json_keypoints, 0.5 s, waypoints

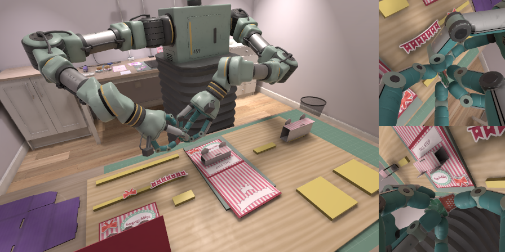R 410 -291 120, 4 71 -70, -89 -29 -35, 32, tips 0 -25 133, 22 13 133, -20 11 133. L 413 -281 131, -5 -70 -71, -5 -71 70, 16, tips 0 16 147, 14 -8 146, -14 -8 146. Base. Camera 850 -472 459, -76 37 -53, 47 88 -6
{"right": {"points": [404.5, -376.9, 203.8, 432.7, -283.9, 128.8, 386.4, -299.1, 110.6], "thumb": [0.0, -24.5, 132.6], "index": [21.8, 12.8, 133.0], "middle": [-19.6, 10.6, 132.6]}, "left": {"points": [418.6, -197.0, 217.0, 412.1, -293.7, 144.0, 413.7, -268.2, 118.9], "thumb": [0.0, 15.9, 146.8], "index": [14.0, -7.7, 146.3], "middle": [-13.5, -8.4, 146.5]}, "base": [0.0, 0.0, 0.000]}

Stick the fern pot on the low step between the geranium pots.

{"right": {"points": [404.2, -376.9, 203.8, 430.8, -284.3, 128.3, 387.5, -298.5, 111.3], "thumb": [0.0, -24.1, 132.2], "index": [20.2, 11.4, 132.5], "middle": [-18.2, 10.4, 131.8]}, "left": {"points": [418.5, -196.8, 217.0, 412.4, -288.0, 138.5, 413.3, -273.8, 124.5], "thumb": [0.0, 8.4, 146.1], "index": [7.4, -4.1, 145.2], "middle": [-7.6, -4.1, 144.6]}}
